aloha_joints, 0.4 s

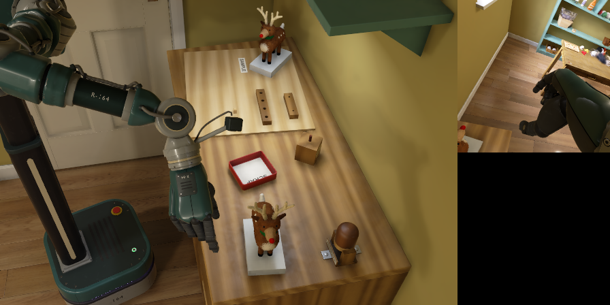R joints 46 127 -71 96 68 -61 112, 193 -755 297, 23 -16 -96, -46 -89 4, 40, tips 15 9 124, 15 84 126, 6 43 74, -10 40 66, -21 39 60. Torso joints 820. Base. Camera -16 -1207 1028, 32 61 -72, 88 -47 0
[0.805, 2.209, -1.232, 1.677, 1.192, -1.071, 1.954, 0.42, 0.015, 0.009, 0.124, 0.015, 0.084, 0.126, 0.006, 0.043, 0.074, -0.010, 0.040, 0.066, -0.021, 0.039, 0.060, 0.820, 0.000, 0.000, 0.000]

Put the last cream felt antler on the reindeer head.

done
